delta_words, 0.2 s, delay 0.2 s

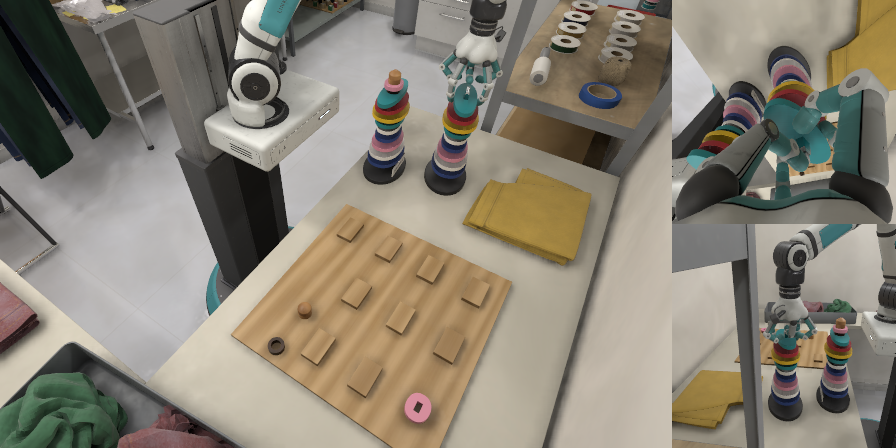R 342 574 962, -3 100 -6, -22 -6 -97, 76, tips 0 28 100, 26 -8 108, 34 44 146, -34 42 147, -26 -8 108. Base. Camera 842, 0 76 65, 100 0 0

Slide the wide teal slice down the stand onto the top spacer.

R down 6 near 1 tipaway 0 close 15t500499501i499500501m485497498r515498499l501501500 B500500500
